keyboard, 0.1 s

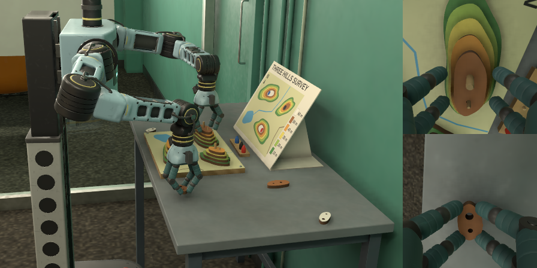R -36 667 1406, 0 100 0, 91 0 42, 11, tips 20 -14 130, 19 13 129, -19 13 129, -19 -13 129. L 31 625 1822, 0 100 0, 89 0 46, 46, tips 19 31 131, 19 -31 131, -19 -31 131, -19 30 131. Base. Camera 1521, 1 34 94, 100 -3 0

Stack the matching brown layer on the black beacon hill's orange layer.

R> d2 r18 w5 q1 x11 L> r17 w1 x1
